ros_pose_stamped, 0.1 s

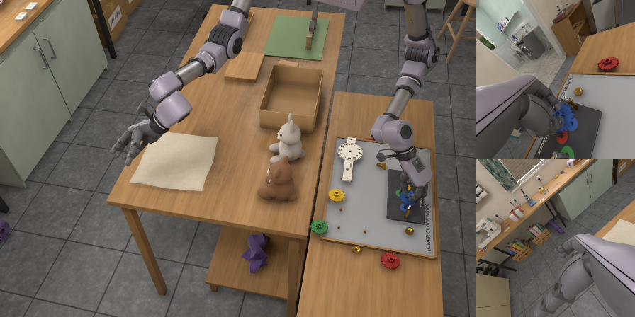R 774 -275 354, 87 -8 -49, -31 -86 -40, 96, tips 15 -12 123, 26 105 124, 5 106 125, -16 106 122, -40 102 103. L 271 443 91, 2 1 -100, -31 -95 -1, 10, tips 15 -35 124, 22 -61 125, 5 -59 125, -12 -43 56, -28 -40 52. Base. Camera 1292 546 1305, -53 -41 -74, -55 83 -6
right_pose: {position: {x: 0.7742, y: -0.2755, z: 0.3540}, orientation: {x: -0.828, y: 0.245, z: -0.495, w: 0.097}}
right_gripper: {position: 0.0960}
right_thumb: {thumb_x: 0.0150, thumb_y: -0.0121, thumb_z: 0.1231}
right_index: {index_x: 0.0259, index_y: 0.1054, index_z: 0.1244}
right_middle: {middle_x: 0.0050, middle_y: 0.1063, middle_z: 0.1253}
right_ring: {ring_x: -0.0161, ring_y: 0.1062, ring_z: 0.1217}
right_little: {little_x: -0.0397, little_y: 0.1020, little_z: 0.1032}
left_pose: {position: {x: 0.2706, y: 0.4432, z: 0.0908}, orientation: {x: -0.988, y: 0.156, z: -0.011, w: 0.005}}
left_gripper: {position: 0.0099}
left_thumb: {thumb_x: 0.0152, thumb_y: -0.0349, thumb_z: 0.1235}
left_index: {index_x: 0.0217, index_y: -0.0610, index_z: 0.1251}
left_middle: {middle_x: 0.0050, middle_y: -0.0586, middle_z: 0.1248}
left_ring: {ring_x: -0.0118, ring_y: -0.0430, ring_z: 0.0557}
left_little: {little_x: -0.0276, little_y: -0.0397, little_z: 0.0516}
base: {forward: 0.0000, left: 0.0000, turn_left: 0.000}

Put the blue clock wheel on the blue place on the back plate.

right_pose: {position: {x: 0.7743, y: -0.2755, z: 0.3540}, orientation: {x: -0.828, y: 0.245, z: -0.495, w: 0.097}}
right_thumb: {thumb_x: 0.0150, thumb_y: -0.0120, thumb_z: 0.1231}
left_pose: {position: {x: 0.2704, y: 0.4431, z: 0.0661}, orientation: {x: -0.988, y: 0.156, z: -0.011, w: 0.005}}
left_gripper: {position: 0.0000}
left_thumb: {thumb_x: 0.0171, thumb_y: -0.0519, thumb_z: 0.1174}
left_index: {index_x: 0.0207, index_y: -0.0512, index_z: 0.1219}
left_middle: {middle_x: 0.0050, middle_y: -0.0516, middle_z: 0.1215}
left_ring: {ring_x: -0.0116, ring_y: -0.0431, ring_z: 0.0558}
left_little: {little_x: -0.0274, little_y: -0.0397, little_z: 0.0515}
base: {forward: -0.0003, left: 0.0001, turn_left: 0.000}
